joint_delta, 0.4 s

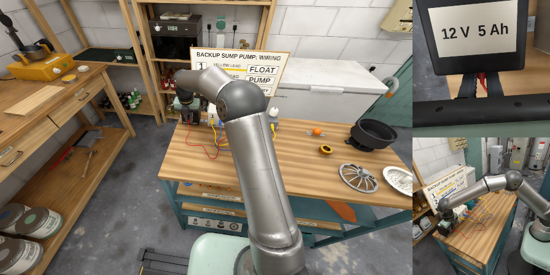R joints -25 41 10 73 -11 61 37, 598 323 57, 12 1 -99, 0 -100 -1, 13. Torso joints 470. Base. Camera 11 160 580, 67 9 -74, 13 -99 0

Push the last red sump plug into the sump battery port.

R500499500503500499501517 B500500500
